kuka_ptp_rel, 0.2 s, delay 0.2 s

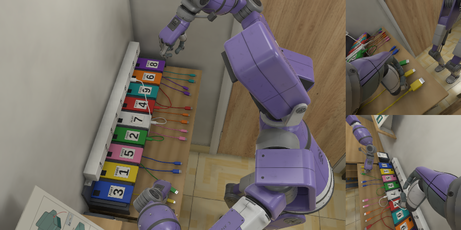R joints 123 71 -67 114 109 -84 5, 398 -225 1263, -1 0 -100, 70 71 -1, 4, tips 18 33 107, 18 61 108, 6 44 74, -10 40 66. L joints 90 54 -104 105 105 -45 -61, 365 141 857, -4 6 -100, 13 99 5, 0, tips 18 -38 107, 19 -55 108, 6 -43 74, -10 -40 66. Torso joints 487. Base. Camera 256 595 2078, 10 -57 -82, -98 -17 0

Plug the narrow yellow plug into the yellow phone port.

R: GRIP(4.2)
L: GRIP(0.3)
L: SET_thumb({thumb_x 0.9, thumb_y -2.6, thumb_z -0.4})
L: SET_index({index_x 0.7, index_y 2.8, index_z -0.7})
L: SET_middle({middle_x 0.0, middle_y 0.0, middle_z -2.0})
L: SET_ring({ring_x 0.0, ring_y 0.0, ring_z -2.0})
